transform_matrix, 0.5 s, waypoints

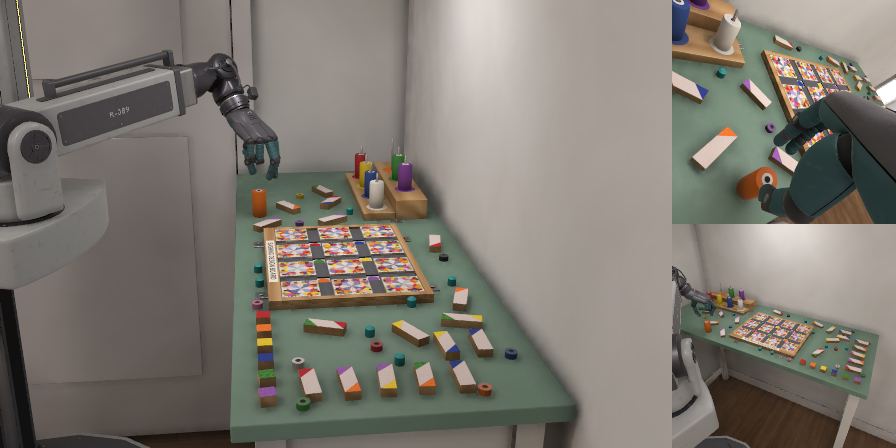R 388 398 101, 0 0 -100, 86 -52 0, 42, tips 15 19 122, 24 76 124, 7 76 123, -9 32 78, -18 32 70. Base. Camera 814 -1173 557, -16 93 -34, 99 17 0
matrix: 0.518 0.855 0.004 0.388 0.855 -0.518 0.000 0.398 0.001 0.003 -1.000 0.101; gripper: 0.042; thumb: 0.015 0.019 0.122; index: 0.024 0.076 0.124; middle: 0.007 0.076 0.123; ring: -0.009 0.032 0.078; little: -0.018 0.032 0.070
base: 0.000 0.000 0.000

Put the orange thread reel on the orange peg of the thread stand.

matrix: 0.548 0.837 -0.004 0.382 0.837 -0.548 -0.003 0.387 -0.005 -0.002 -1.000 0.094; gripper: 0.041; ring: -0.009 0.032 0.077; little: -0.018 0.033 0.071
